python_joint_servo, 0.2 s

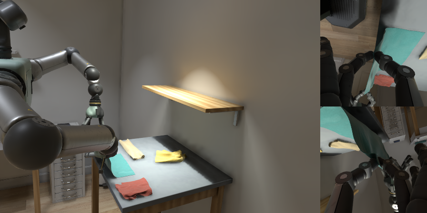R joints 72 75 -95 129 -24 12 -22, 421 -102 128, 15 84 -53, -96 25 11, 0, tips 0 -1 142, 23 77 145, 0 9 150, -23 77 145. L joints 115 44 -118 128 -57 13 -1, 409 123 133, -6 -25 -97, 99 9 -8, 0, tips 0 10 146, 23 -83 144, 0 -6 148, -23 -85 143. Torso joints 703. Base. Camera 227 -1034 560, 42 88 -22, 91 -41 7
right.servo_j([1.251, 1.304, -1.655, 2.253, -0.427, 0.211, -0.391])
right.gripper.move(0.000)
right.move_thumb(0.000, -0.001, 0.142)
right.move_index(0.023, 0.077, 0.145)
right.move_middle(0.000, 0.009, 0.150)
right.move_ring(-0.023, 0.077, 0.145)
left.servo_j([2.010, 0.762, -2.059, 2.230, -0.992, 0.231, -0.010])
left.gripper.move(0.000)
left.move_thumb(0.000, 0.010, 0.146)
left.move_index(0.023, -0.083, 0.144)
left.move_middle(0.000, -0.006, 0.148)
left.move_ring(-0.023, -0.085, 0.143)
torso.move(0.703)
base.move(0.000, 0.000, 0.000)

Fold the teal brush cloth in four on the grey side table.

right.servo_j([1.251, 1.300, -1.654, 2.254, -0.429, 0.199, -0.365])
right.move_thumb(0.000, 0.019, 0.130)
right.move_index(0.023, 0.078, 0.145)
right.move_middle(0.000, -0.035, 0.118)
right.move_ring(-0.023, 0.078, 0.145)
left.servo_j([2.005, 0.758, -2.059, 2.213, -0.993, 0.242, -0.011])
left.move_thumb(0.000, -0.018, 0.129)
left.move_index(0.023, -0.088, 0.140)
left.move_middle(0.000, 0.036, 0.118)
left.move_ring(-0.023, -0.088, 0.140)
